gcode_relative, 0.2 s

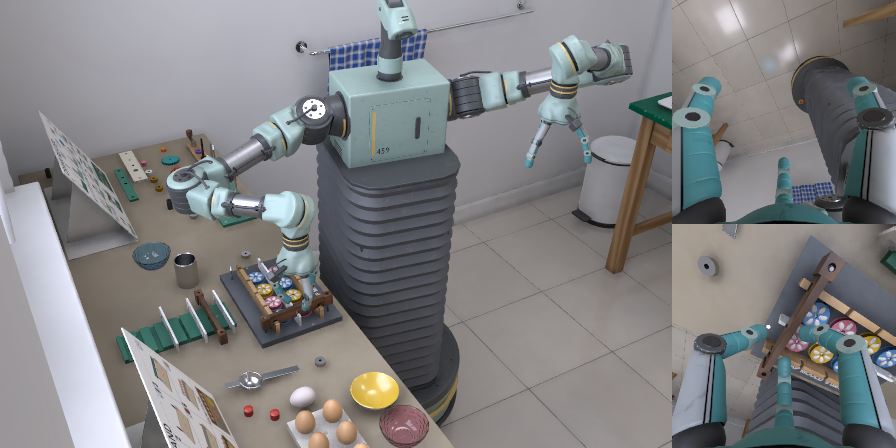R 382 -349 87, 6 0 -100, -99 -15 -6, 43, tips 0 -31 146, 24 14 146, -26 16 146. L 358 288 354, 0 0 -100, 34 -94 0, 142, tips 0 82 147, 71 -41 147, -71 -41 147. Base. Camera 1670 -656 1200, -79 24 -56, 30 95 -1

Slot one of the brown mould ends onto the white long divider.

T1 G91 G1 X6.3 Y7.9 Z1.4 A0.1 B0.5 C0.6 S46.1
T1 M100 (index) 0.9 0.4 0.6
